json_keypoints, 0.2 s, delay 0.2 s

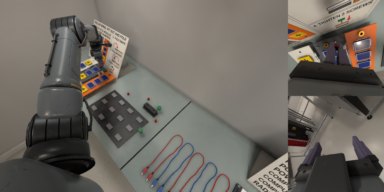R -417 -257 949, -78 -20 -59, 15 86 -49, 94. L 132 892 873, 0 0 -100, -8 -100 0, 12. Base. Head 72 52. Camera 184 72 1462, 20 59 -78, 95 -32 0
{"right": {"points": [-322.8, -232.6, 1020.2, -425.2, -305.6, 977.3, -408.2, -207.6, 921.6]}, "left": {"points": [132.8, 893.0, 993.0, 131.2, 876.6, 873.0, 133.8, 908.4, 872.9]}, "base": [0.0, 0.0, 0.000], "head": [1.248, 0.902]}

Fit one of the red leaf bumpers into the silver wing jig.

{"right": {"points": [-322.5, -232.8, 1020.2, -424.8, -305.8, 977.2, -407.9, -207.8, 921.5]}, "left": {"points": [133.1, 894.1, 985.9, 132.3, 884.0, 865.9, 134.0, 903.9, 865.9]}}
